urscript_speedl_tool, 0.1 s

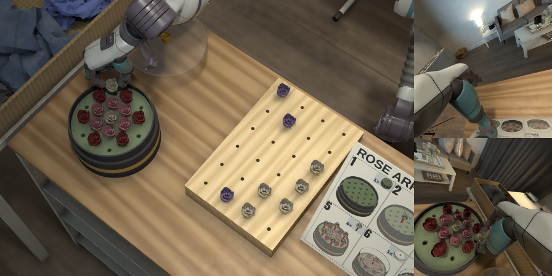R -260 1305 818, 0 100 0, -100 0 -1, 14, tips 22 35 153, 23 83 154, 9 55 78. L 387 1146 290, 0 100 0, 30 0 95, 119, tips 21 13 152, 30 -130 154, 6 -130 154. Camera 1441, -2 89 45, 100 3 0

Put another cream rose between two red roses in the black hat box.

speedl(in_tool([0.000, 0.000, 0.000, 0.00, 0.00, 0.00]), a=5) # right
rq_move(224) # right
set_thumb([0.000, -0.031, 0.001]) # right
set_index([0.000, 0.032, 0.001]) # right
set_middle([0.000, -0.015, -0.001]) # right
speedl(in_tool([0.000, 0.000, 0.000, 0.00, 0.00, 0.00]), a=5) # left
rq_move(0) # left
set_thumb([0.000, 0.000, 0.000]) # left
set_index([0.000, 0.000, 0.000]) # left
set_middle([0.000, 0.000, 0.000]) # left
